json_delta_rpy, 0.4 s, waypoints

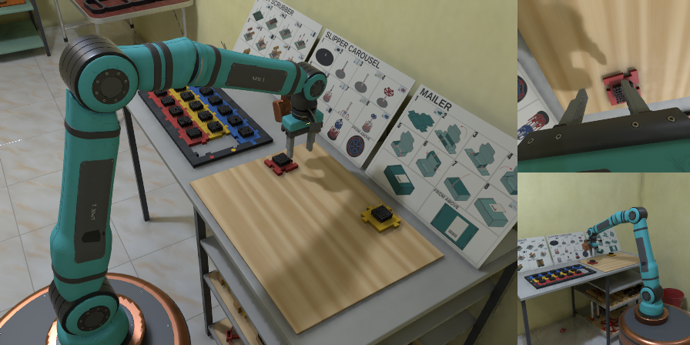R 738 -66 79, 0 1 -100, -98 18 0, 58. Camera -84 -807 893, 52 58 -63, 76 -66 2

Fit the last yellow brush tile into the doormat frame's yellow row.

{"arm": {"position": {"x": 8.9, "y": -168.1, "z": -0.3}, "rotation": {"roll": -0.5, "pitch": 0.1, "yaw": 0.2}}}
